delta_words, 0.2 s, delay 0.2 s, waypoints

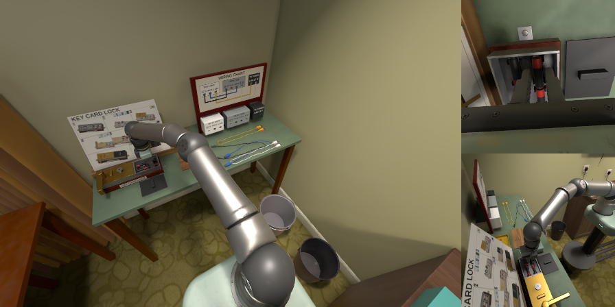R -413 692 597, 0 100 0, 46 1 -89, 20. Camera 1531, 0 72 70, 100 0 0

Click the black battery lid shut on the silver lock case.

R up 25 near 5 tipaway 1 cw 8 tipleft 2
